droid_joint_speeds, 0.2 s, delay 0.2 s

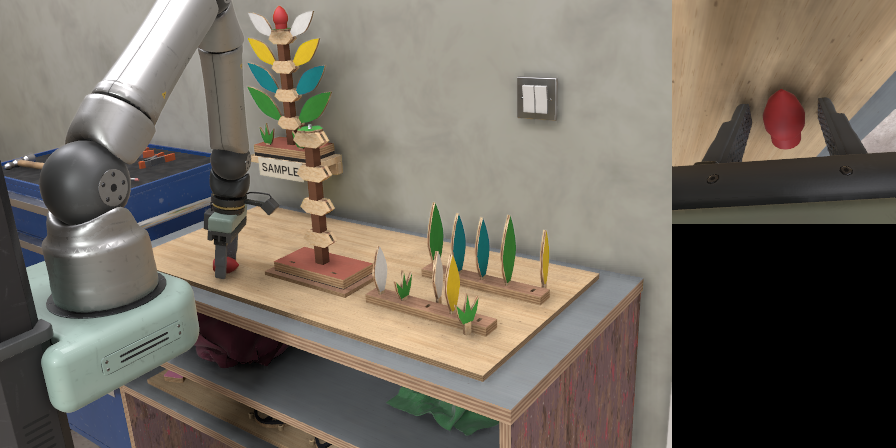R joints -9 46 17 117 -7 20 -93, 424 207 27, -10 15 -98, -86 -51 1, 58. Torso joints 558. Base. Camera -467 -902 593, 70 63 -33, 65 -76 -8

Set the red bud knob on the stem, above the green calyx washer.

[0.00, 0.00, 0.00, 0.00, 0.00, 0.00, 0.00, 0.84, 0.000, 0.000, 0.000, 0.00]
